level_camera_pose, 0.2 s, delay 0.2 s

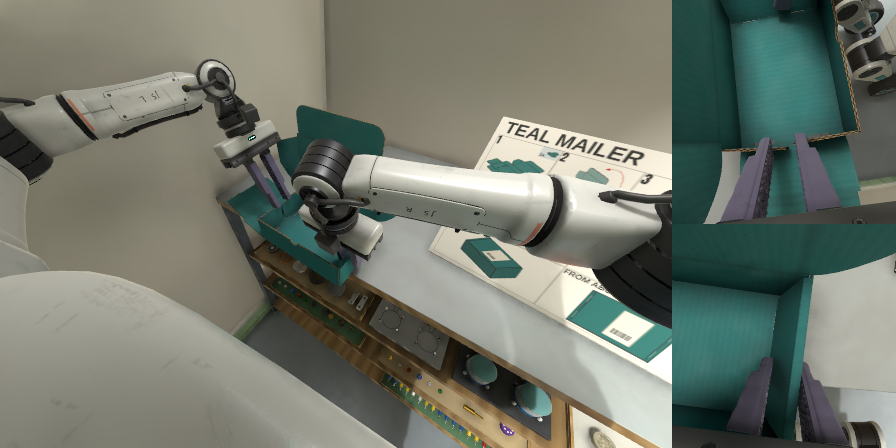R 30 392 282, 17 96 24, 81 1 -59, 26. L -139 354 432, 33 93 -16, -59 7 -81, 25. Base. Head 28 46. Camera 1225, 0 72 70, 100 0 0
R508598321517596524581501441026 L465588358533593484441507419025 B500500500 E500500

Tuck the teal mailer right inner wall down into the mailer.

R509599320517596523581500441014 L465591357531593481441503419026
